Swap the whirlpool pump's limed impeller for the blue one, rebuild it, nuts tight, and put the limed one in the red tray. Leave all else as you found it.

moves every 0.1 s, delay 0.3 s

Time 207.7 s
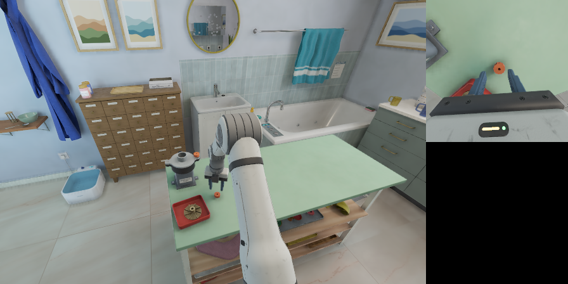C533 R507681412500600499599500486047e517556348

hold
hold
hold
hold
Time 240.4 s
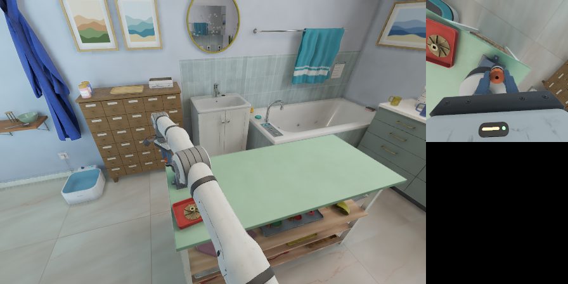C533 R443650435501600499430501571029e486586353

R500500499500555499500
R500499499500555499500
R500499499500555499500
R500499499500555499500
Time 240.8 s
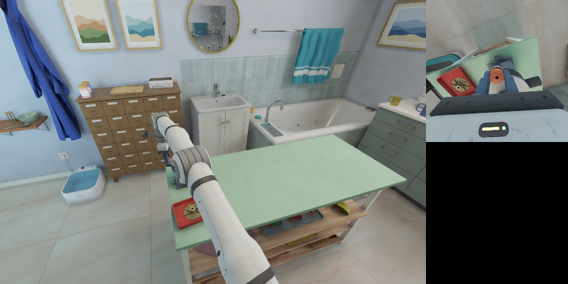C533 R443650435500600499506501600029e486585352

R500500499500556499500
R500500499500556499500
R500500499500555498500
R500499499500555498500
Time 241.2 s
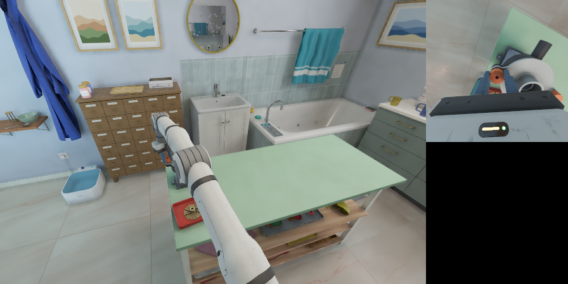C533 R443650435500600499578500563029e486585353

R500499499500555499500
R500499499500555499500
R500500499500555499500
R500500499499556499500
